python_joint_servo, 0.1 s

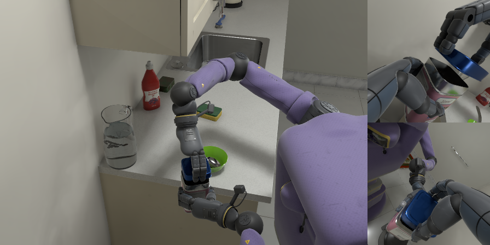R joints 119 46 -98 101 -48 68 134, 452 -152 210, 0 0 -100, -10 99 0, 76, tips 17 -4 106, 26 87 107, 7 87 107. L joints 62 15 -80 115 -4 -55 144, 450 -140 120, 12 -95 -27, -99 -12 1, 67, tips 16 0 106, 26 -83 106, 7 -83 106. Torso joints 328. Camera 551 641 929, -7 -81 -58, -100 8 0
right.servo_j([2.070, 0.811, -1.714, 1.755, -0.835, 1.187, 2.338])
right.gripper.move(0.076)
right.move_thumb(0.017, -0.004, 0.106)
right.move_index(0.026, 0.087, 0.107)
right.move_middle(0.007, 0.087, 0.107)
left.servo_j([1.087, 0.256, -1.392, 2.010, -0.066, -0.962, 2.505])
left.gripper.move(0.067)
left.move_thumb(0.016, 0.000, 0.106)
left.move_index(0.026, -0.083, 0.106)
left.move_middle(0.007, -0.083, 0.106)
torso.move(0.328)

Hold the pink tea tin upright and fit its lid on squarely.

right.servo_j([2.068, 0.810, -1.715, 1.755, -0.837, 1.184, 2.337])
right.gripper.move(0.061)
right.move_thumb(0.018, 0.029, 0.106)
right.move_index(0.026, 0.062, 0.106)
right.move_middle(0.007, 0.074, 0.108)
left.gripper.move(0.053)
left.move_thumb(0.019, -0.034, 0.103)
left.move_index(0.026, -0.056, 0.103)
left.move_middle(0.007, -0.068, 0.106)
